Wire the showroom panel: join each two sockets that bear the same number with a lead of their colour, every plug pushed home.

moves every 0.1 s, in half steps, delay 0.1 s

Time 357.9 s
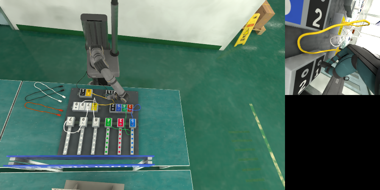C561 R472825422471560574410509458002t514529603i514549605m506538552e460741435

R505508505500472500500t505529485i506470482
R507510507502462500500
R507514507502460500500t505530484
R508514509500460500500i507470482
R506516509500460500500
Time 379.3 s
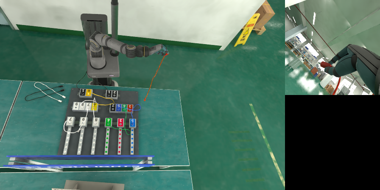C561 R563681426586551500551414510003t514528605i513550606m506538552e452708465

hold
hold
hold
hold
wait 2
R509494506
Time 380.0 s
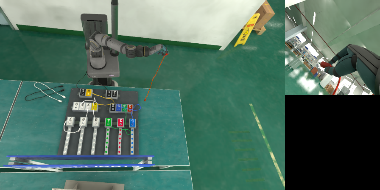C561 R563681426586551500551414510003t514528605i513550606m506538552e452708465

R526490518
R547484532
R565482541498500500500
R582482550492502499500
R593490552484504501500
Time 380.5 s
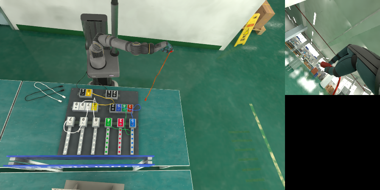C561 R570679430586551500551415510003t514528605i513550606m506538552e457710464

R578508538472508503500t500509497i502490497
R552530517462510505500t500511496i502489496
R514554485456510506500t500510497i502491497
R485574462457508510500t499508497
R461588444459506512500t500508497i501492497
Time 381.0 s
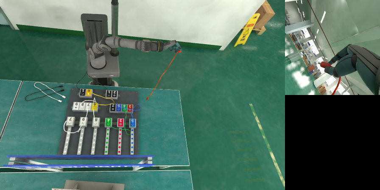C561 R585683436584552484554420525002t514529605i514549606m506538552e468714465

R448594437464506515500t500509497i501491497
R438594430468504516500t500512496i501489496
R436594429473504517500t501513496i502488496
R434592427475502519500t501515495i503486495
R432590427477502519500t501516494i503484493
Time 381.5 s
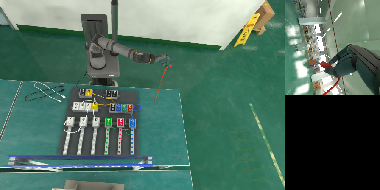C561 R573705420577554465564437544002t514529604i514549606m506538552e455711462

R432590427481502520500t501518493i502482492
R432590427483502519500
R432588427486504521500
R432588427486504521500t501515495i503486494
R432588427488506523500t501513496i502487495
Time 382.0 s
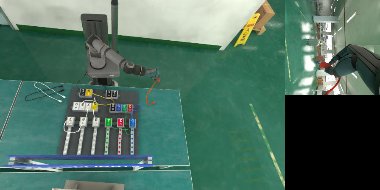C561 R558725404568559455573454550002t514529604i513549605m506538552e447711459

R431590425490506522500t501512496i502489496
R434590427490506522500t500508498i500492498
R434592429492506522500
R436592429492508522500
R436590429494508521500
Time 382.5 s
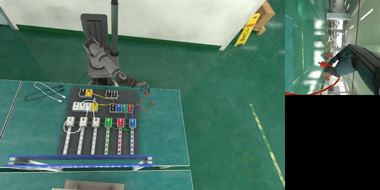C561 R543746388555565448581471550003t514529605i513550606m506538552e443713454

R438592428494510523500
R440594428494510523500
R444596429494512523500t501509497i502490496
R446598431494514523500
R451600432496514523500
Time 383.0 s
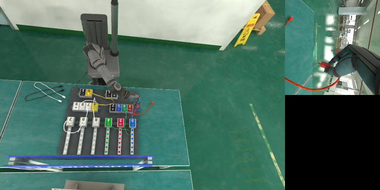C561 R530767372539571441589488545003t514528605i513549606m506538552e442719447

R453604433498514523500t501512496i502490496
R459608434497510517500t501514496i502488496
R466610437498508513500t501515495i502486495
R480604447t501516494i502484494
R492592459t501514495i502485494
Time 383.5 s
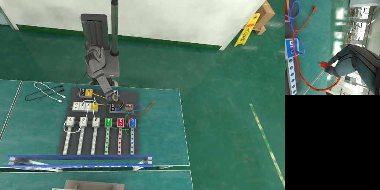C561 R520791357525574437593501537002t514529604i514549606m506538552e445729438

R503574473t501515494i502484493
R509554484t501510497i502489496
R507530493t500508498i501492498
R504512497
Rt501508497
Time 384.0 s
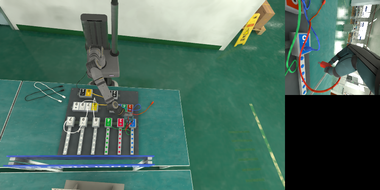C561 R521804352524574437593501537003t514529605i513550606m506538552e447740432

hold
hold
hold
hold
R500498502
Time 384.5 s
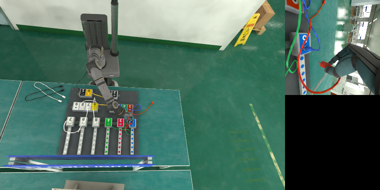C561 R521805352524574437593501537002t514529604i513550606m506538552e447741432

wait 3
B500499500
B496491500
B489478500
B483466500
B480461500
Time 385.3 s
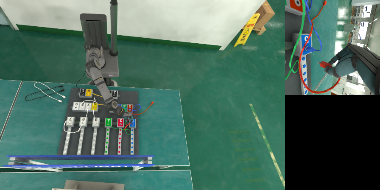C561 R518805353524574437593501537002t514529604i513550606m506538552e443740433

B483466500
B489478500
hold
Rt500508498
hold
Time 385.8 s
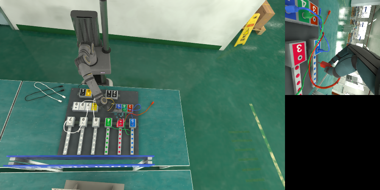C561 R501804359524574437593501537002t514529604i513550606m506538552e427740438

hold
hold
hold
hold
hold
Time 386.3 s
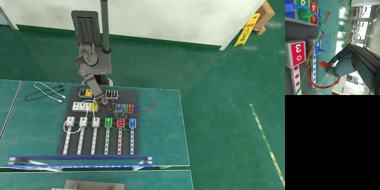C561 R502805358524574437593501537002t514529604i513550606m506538552e428740438

hold
hold
Rt499508498i501491497
R498500500
R500510500498500500500
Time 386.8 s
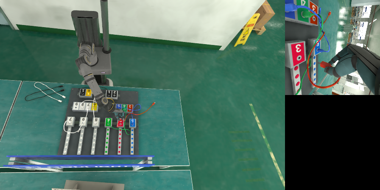C561 R502805358524574437593501537003t514529604i513550606m506538552e428740438

R500524500494500501500
R500544502490500502500
R500558502488500502500
R500564500488500502500
R502562500488500502500
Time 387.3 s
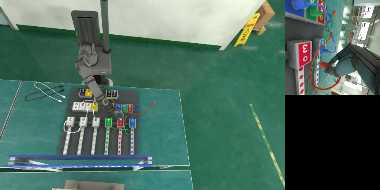C561 R503813358523571433593504537003t513528605i513549606m506538552e427743437

R500548500
R500534500
R498518500
hold
hold
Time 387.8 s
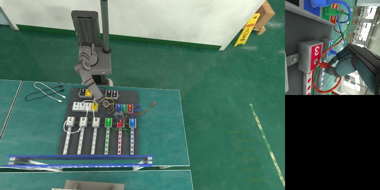C561 R503821358523568430593507536003t513528605i513549606m506538552e426750434

hold
R496502503
R496506503
R501506496t501508498
R509504484
R515502473
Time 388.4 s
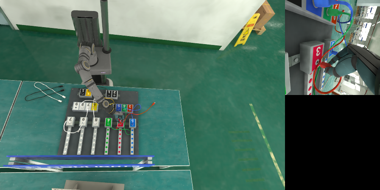C561 R503822358523568430593507536003t513528605i513549606m506538552e425751434

R520500464
R519500462
R521498461
R515498473
R509498484
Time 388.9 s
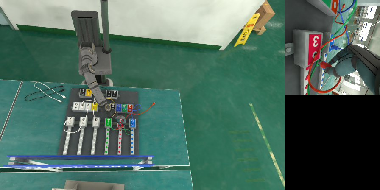C561 R507823350523568430593507537003t513528605i513549606m506538552e434758434

R496496501
R489490516
R481488530
R477492539
R477496539
